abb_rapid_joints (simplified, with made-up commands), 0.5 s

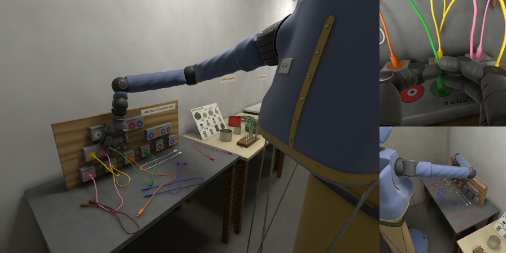R joints 60 62 -68 93 -73 -18 79, 788 -510 163, 22 3 -97, 79 58 20, 0, tips 0 -14 159, 15 3 161, -15 13 161. Torso joints 881. Base. Camera 501 461 610, -13 -94 -31, -99 13 0
MoveAbsJ [59.7,62.3,-67.5,93.4,-73.0,-18.0,78.8], v10, fine, tool0;
g_MoveTo 0.0;
Set_thumb [0.0,-14.3,159.4];
Set_index [15.2,2.9,160.6];
Set_middle [-15.2,12.6,160.7];
Set_torso [881.5];
Set_base [0.0,0.0,0.0];

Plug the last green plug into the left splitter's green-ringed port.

MoveAbsJ [60.0,62.0,-67.4,91.3,-72.7,-17.5,77.0], v20, fine, tool0;
Set_thumb [0.0,8.8,142.4];
Set_index [15.2,-14.8,147.5];
Set_middle [-15.2,-7.5,148.6];
Set_base [0.1,0.0,0.0];
